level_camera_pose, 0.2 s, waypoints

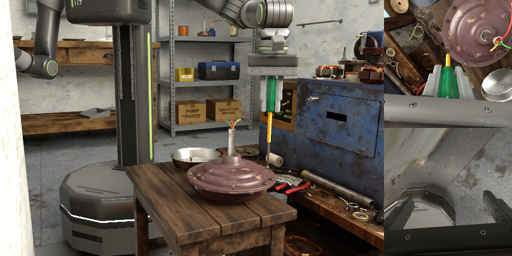R -678 154 1128, 0 100 0, -93 0 37, 110. L 185 119 805, 0 100 0, -98 0 21, 20. Camera 778, 0 21 98, 100 0 0
R331538532500600500407500537110 L546530451500600500402500521020

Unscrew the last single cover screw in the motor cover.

L546529451500600500457500590000
